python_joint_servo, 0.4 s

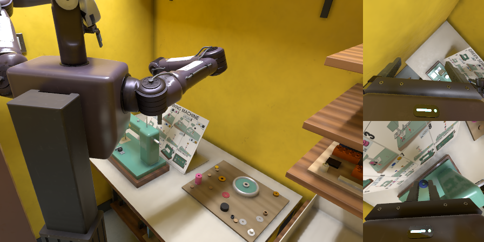R joints 108 41 -116 108 -73 9 -128, 456 -180 228, 0 0 -100, -97 -23 0, 22. L joints 147 27 -129 80 -74 34 137, 602 214 554, 39 -1 -92, -1 -100 0, 110. Torso joints 807. Base. Camera -601 -372 822, 87 7 -48, 11 -99 6
right.servo_j([1.888, 0.721, -2.021, 1.891, -1.272, 0.151, -2.239])
right.gripper.move(0.022)
left.servo_j([2.572, 0.471, -2.248, 1.388, -1.295, 0.589, 2.386])
left.gripper.move(0.110)
torso.move(0.807)
base.move(0.000, 0.000, 0.000)

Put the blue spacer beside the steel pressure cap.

right.servo_j([1.979, 0.509, -2.007, 1.844, -1.253, 0.278, -2.366])
right.gripper.move(0.000)
left.servo_j([2.572, 0.472, -2.248, 1.390, -1.295, 0.588, 2.387])
